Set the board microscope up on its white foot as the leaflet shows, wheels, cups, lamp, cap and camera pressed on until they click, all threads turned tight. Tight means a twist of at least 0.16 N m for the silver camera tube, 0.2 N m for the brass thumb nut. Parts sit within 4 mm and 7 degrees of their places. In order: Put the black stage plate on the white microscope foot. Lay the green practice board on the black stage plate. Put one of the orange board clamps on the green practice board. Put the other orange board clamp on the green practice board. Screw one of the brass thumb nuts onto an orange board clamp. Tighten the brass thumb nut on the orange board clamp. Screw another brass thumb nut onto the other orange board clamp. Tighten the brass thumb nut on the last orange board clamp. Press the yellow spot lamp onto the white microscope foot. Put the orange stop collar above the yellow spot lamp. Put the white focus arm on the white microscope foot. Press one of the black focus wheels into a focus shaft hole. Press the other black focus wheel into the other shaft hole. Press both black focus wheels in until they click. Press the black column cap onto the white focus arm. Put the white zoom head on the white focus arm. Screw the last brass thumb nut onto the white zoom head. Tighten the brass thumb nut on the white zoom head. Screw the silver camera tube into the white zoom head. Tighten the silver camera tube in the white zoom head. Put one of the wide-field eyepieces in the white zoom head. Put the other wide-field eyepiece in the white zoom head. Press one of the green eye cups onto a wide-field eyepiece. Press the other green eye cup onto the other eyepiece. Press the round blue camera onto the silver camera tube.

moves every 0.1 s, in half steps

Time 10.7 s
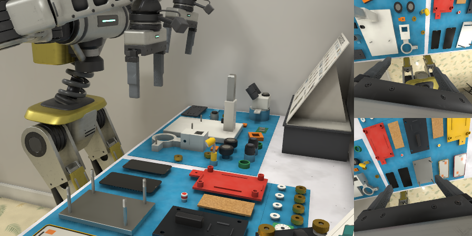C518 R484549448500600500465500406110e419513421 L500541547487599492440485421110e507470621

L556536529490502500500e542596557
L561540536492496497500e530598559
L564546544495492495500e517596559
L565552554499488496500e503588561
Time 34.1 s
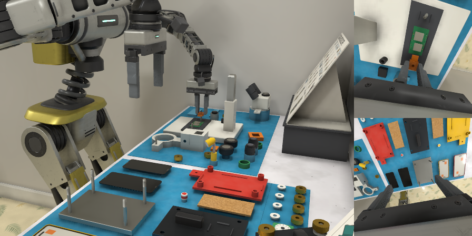C518 R484549448500600500465500406110e420513421 L524606598500600500406500534021e497524659

L500514500
L500500500
hold
hold
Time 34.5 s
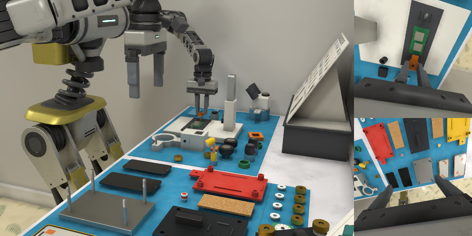C518 R484549448500600500465500406110e420513421 L524606598500600500406500534021e497523659

hold
hold
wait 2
L500498500
L500496500
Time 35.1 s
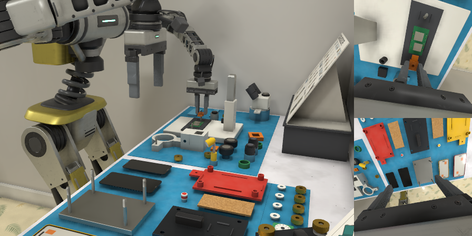C518 R484549448500600500465500406110e420513421 L524606598500600500406500534021e497523659

L500496500
hold
L498502502
hold
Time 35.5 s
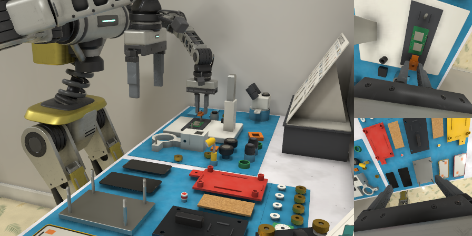C518 R484549448500600500465500406110e420513421 L524606598500600500406500534021e497523659

L500506500
L500510500
L500512500
L500512500
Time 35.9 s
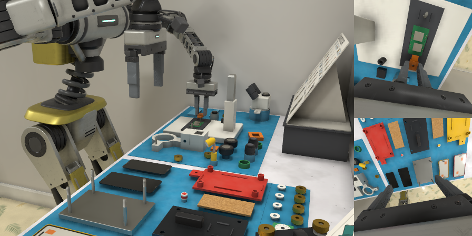C518 R484549448500600500465500406110e420513421 L524607598500600500406500534021e497524659

L500510500
L500510500
L500512500
L500512500
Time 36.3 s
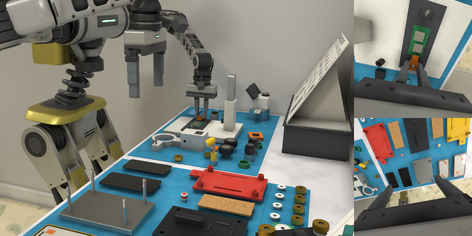C518 R484549448500600500465500406110e420513421 L524610599500600500406500534021e498524658

L500510500
L500510500
hold
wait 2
L500500500
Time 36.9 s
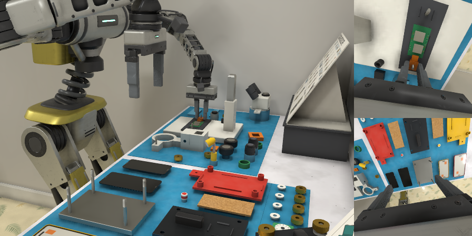C518 R484549448500600500465500406110e420513421 L524611599500600500406500534021e498525658

hold
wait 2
L500500500500500500510
L500500500500500500509
hold
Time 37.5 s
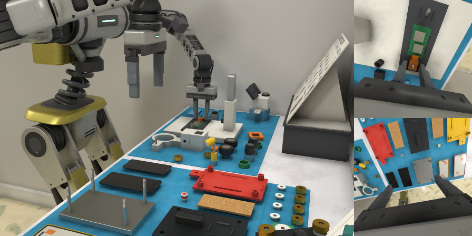C518 R484549448500600500465500406110e420513421 L524611599500600500406500534030e498525658

hold
L500494498
L501480496
L500468486500496500518
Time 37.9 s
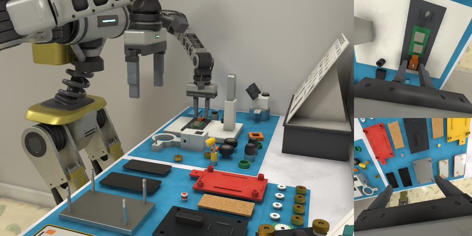C518 R484549448500600500465500406110e420513421 L524608598500600500406500534030e498524658

L499470464500488500500
L495478441500472500500
L483484423500452500500
L474488415500436500500
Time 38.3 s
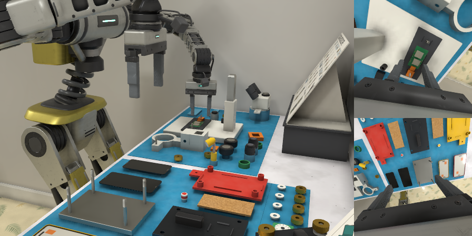C518 R484549448500600500465500406110e420513421 L522604585500600500400500509048e504526653

L471490411500428500500
L476490407500422500500e553520427
L488488403500418500500
L509488400500414500500
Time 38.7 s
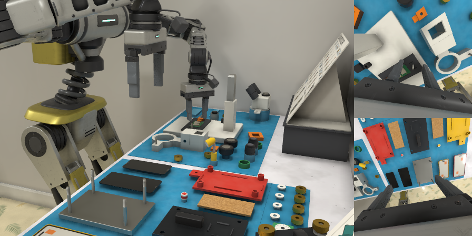C518 R484549448500600500465500406110e420513421 L518601565500600501411501454048e516531637

L535490404500412500500
L552496413498416500500
L556508422498424500500
L550526435498438500500e514516431
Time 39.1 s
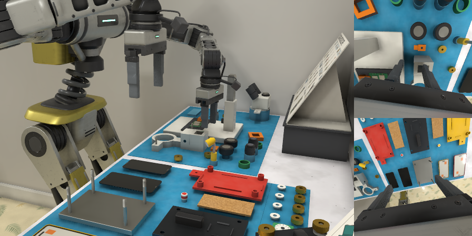C518 R484549448500600500465500406110e420513421 L529602546500600500452500412048e522536619

L536546449500460500500
L523556467500478500500
L511552483
L503536494
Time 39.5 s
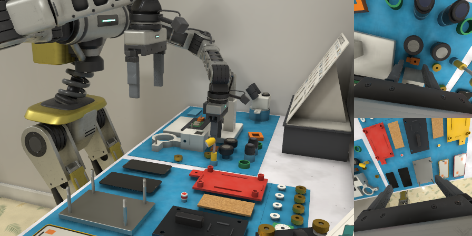C518 R484549448500600500465500406110e420513421 L533612540499600501465500406048e523540609

L500518500
hold
hold
hold
L500510500500500498500
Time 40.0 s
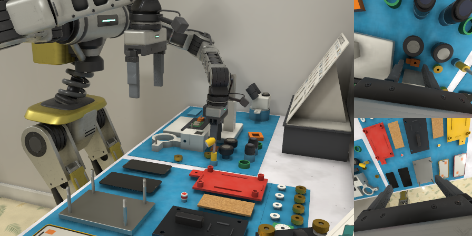C518 R484549448500600500465500406110e419513421 L533613540499600500465500406048e522542609

L498518502498498498500
L498524502
L500522502500498500500
L500516500
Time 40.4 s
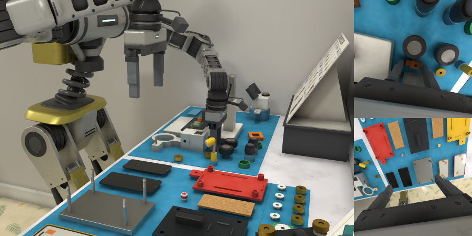C518 R484549448500600500465500406110e419513421 L533617541500600500466500406048e522544609

L500510500500500500485
L500504500
L500500500
hold
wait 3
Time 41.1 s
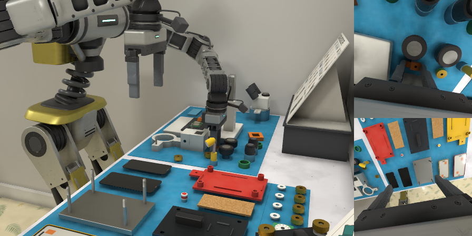C518 R484549448500600500465500406110e419513421 L533619541500600500466500406038e521544609

L500480500
L500456502
L497426508
L492410515e512452526
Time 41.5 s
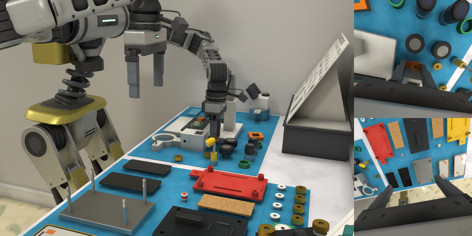C518 R484549448500600500465500406110e419513421 L532610541500600500466500406038e522541611

L486412528e507456535
L478432541e499466546
L468466562
L460494581
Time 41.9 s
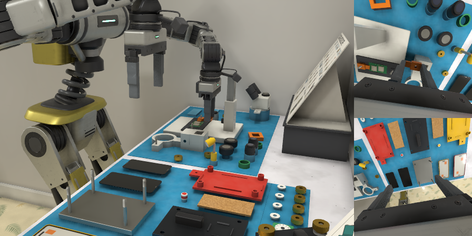C518 R484549448500600500465500406110e420513421 L526596552501600500466500406038e522533621

L451514596500502500500
L449520599
L455524584
L467526560
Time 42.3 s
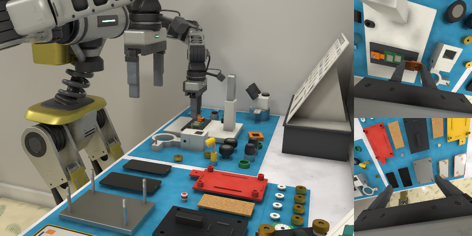C518 R484549448500600500465500406110e420513421 L516600571501600499465500406038e513532641

L483530534
L494532515
L499522504
L500508500
